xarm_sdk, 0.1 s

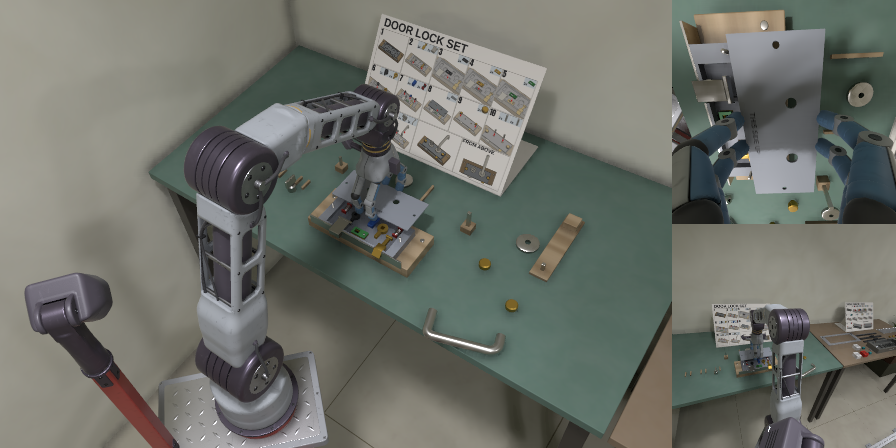R 632 -341 83, -1 0 -100, 67 -74 -1, 79, tips 19 -51 147, 18 44 145, -18 45 146, -18 -50 146. Base. Camera -295 -185 1143, 64 -3 -77, -17 -98 -10
arm.set_servo_cartesian([632.3, -340.5, 83.2, -179.7, 0.4, 41.9])
arm.set_gripper_position(531)
arm.move_thumb(18.6, -50.9, 146.7)
arm.move_index(18.4, 43.9, 145.3)
arm.move_middle(-18.4, 44.7, 146.3)
arm.move_ring(-18.4, -50.2, 146.1)
base.move(0.0, 0.0, 0.0)

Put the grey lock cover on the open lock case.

arm.set_servo_cartesian([630.8, -338.8, 84.2, -179.6, 0.4, 41.9])
arm.set_gripper_position(430)
arm.move_thumb(18.6, -30.6, 145.6)
arm.move_index(18.4, 12.7, 139.3)
arm.move_middle(-18.4, 16.4, 142.1)
arm.move_ring(-18.4, -16.4, 142.0)
base.move(-0.1, 0.0, 0.0)
